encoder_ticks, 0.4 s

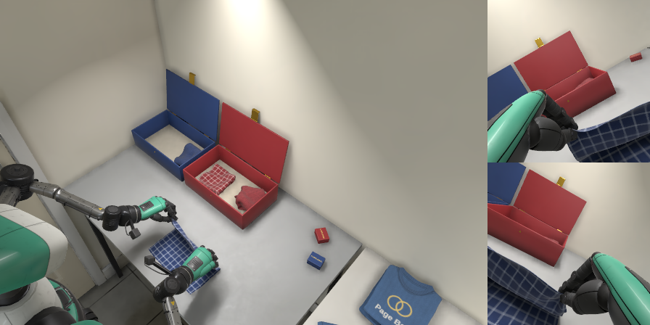R joints 32 48 -50 131 -5 -65 74, 497 -92 97, 43 20 -88, 90 -4 43, 0, tips 14 41 125, 22 48 125, 4 48 126, -12 47 122, -28 49 109. L joints 74 59 -90 127 2 -56 95, 525 103 105, 42 -22 -88, -90 4 -44, 0, tips 14 -42 125, 21 -52 126, 4 -50 125, -13 -47 122, -27 -49 110. Torso joints 227. Base. Camera 136 -615 1205, 50 47 -73, 68 -73 -1
2408,2592,1474,3536,1992,1307,2896,0,14,41,125,22,48,125,4,48,126,-12,47,122,-28,49,109,2894,2722,1019,3487,2075,1416,3133,0,14,-42,125,21,-52,126,4,-50,125,-13,-47,122,-27,-49,110,227,0,0,2048

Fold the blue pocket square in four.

2340,2609,1457,3566,1853,1330,2949,0,17,64,115,20,38,121,5,41,123,-12,48,122,-28,49,109,2832,2744,1008,3533,1931,1389,3191,0,17,-64,115,20,-39,121,5,-45,123,-13,-47,122,-27,-49,110,227,0,0,2048
